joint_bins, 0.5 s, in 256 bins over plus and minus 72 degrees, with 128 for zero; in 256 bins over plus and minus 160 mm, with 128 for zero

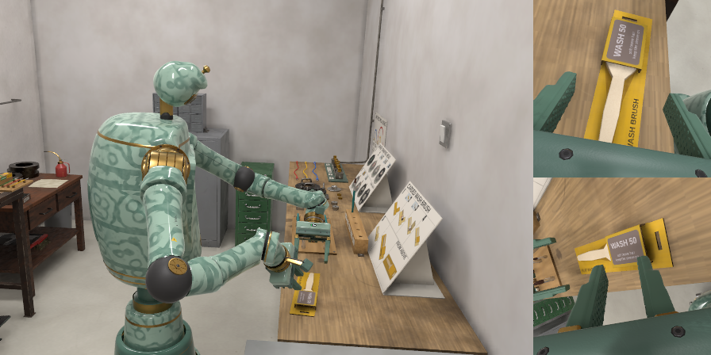R joints -1 64 -17 131 66 -53 -93, 405 -246 121, 54 45 -71, -28 -70 -66, 30. L joints 62 11 -67 58 127 -82 124, 499 -49 93, -25 -72 -65, -94 33 -1, 85. Torso joints 370. Base. Camera 88 -1390 729, 18 95 -26, 98 -18 3

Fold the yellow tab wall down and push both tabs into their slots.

124 129 131 129 125 131 129 70 133 138 131 130 138 116 130 198 128 128 128 128
